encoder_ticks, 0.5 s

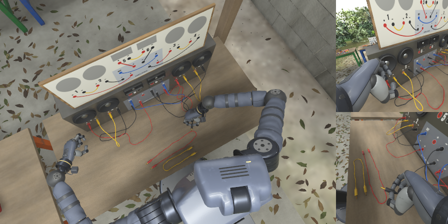R joints 52 54 -90 108 80 -44 6, 354 -138 124, -46 6 -88, 59 77 -26, 1, tips 17 35 106, 19 56 108, 7 45 62, -10 43 56, -22 42 51. L joints -4 59 9 88 112 -54 -29, 506 418 287, 15 -57 -81, -93 20 -31, 12, tips 17 -28 106, 17 -66 108, 7 -44 74, -10 -40 66, -21 -39 60. Torso joints 886. Base. Camera 171 118 1355, 25 -13 -96, -47 -88 0
2643,2662,1025,3278,2964,1542,2114,1,17,35,106,19,56,108,7,45,62,-10,43,56,-22,42,51,2005,2724,2147,3049,3326,1438,1714,12,17,-28,106,17,-66,108,7,-44,74,-10,-40,66,-21,-39,60,886,0,0,2048

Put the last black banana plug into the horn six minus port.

2685,2651,1065,3279,2932,1419,2569,0,19,47,100,21,43,100,7,45,62,-10,43,56,-21,41,51,2005,2725,2147,3049,3326,1437,1715,11,17,-28,107,17,-66,108,7,-44,74,-10,-40,66,-21,-39,59,885,0,0,2048
